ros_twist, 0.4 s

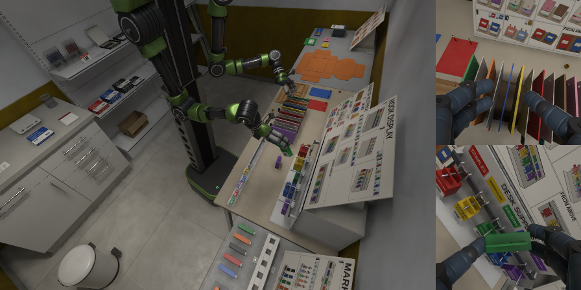R 615 -68 306, 78 25 -57, 62 -30 72, 44, tips 0 -31 145, 12 30 146, -12 30 147. L 430 399 215, 60 22 -77, 34 -94 0, 36, tips 0 27 145, 12 -26 147, -12 -26 147. Base. Camera 825 -608 996, -49 41 -77, 74 66 -12

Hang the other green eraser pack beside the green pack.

right_twist: {linear: {x: 0.006, y: -0.004, z: -0.088}, angular: {x: 0.33, y: 0.30, z: -0.55}}
right_gripper: {position: 0.030}
right_thumb: {thumb_x: 0.000, thumb_y: 0.000, thumb_z: 0.000}
right_index: {index_x: 0.000, index_y: 0.000, index_z: 0.000}
right_middle: {middle_x: 0.000, middle_y: 0.000, middle_z: 0.000}
left_twist: {linear: {x: 0.000, y: 0.000, z: 0.000}, angular: {x: 0.00, y: 0.00, z: 0.00}}
left_gripper: {position: 0.036}
left_thumb: {thumb_x: 0.000, thumb_y: 0.000, thumb_z: 0.000}
left_index: {index_x: 0.000, index_y: 0.000, index_z: 0.000}
left_middle: {middle_x: 0.000, middle_y: 0.000, middle_z: 0.000}
cmd_vel: {linear: {x: 0.000, y: 0.000}, angular: {z: 0.000}}
